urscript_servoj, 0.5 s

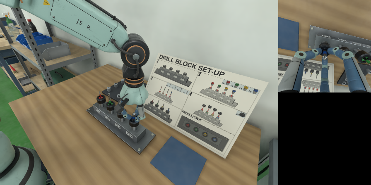R joints 38 14 101 8 58 -116, 359 -281 116, 0 1 -100, 28 96 1, 19, tips 0 -18 147, 15 9 147, -15 9 147. Torso joints 226. Base. Camera 107 -513 481, 62 51 -59, 65 -76 1
servoj([0.6684, 0.2445, 1.7598, 0.1313, 1.0137, -2.0168])
rq_move(220)
set_thumb([0.000, -0.018, 0.147])
set_index([0.015, 0.009, 0.147])
set_middle([-0.015, 0.009, 0.147])
set_torso([0.226])
set_base([0.000, 0.000, 0.0000])

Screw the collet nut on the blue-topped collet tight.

servoj([0.6672, 0.2537, 1.7660, 0.1326, 0.9971, -1.8154])
set_thumb([0.000, -0.017, 0.146])
set_base([0.000, 0.000, -0.0001])
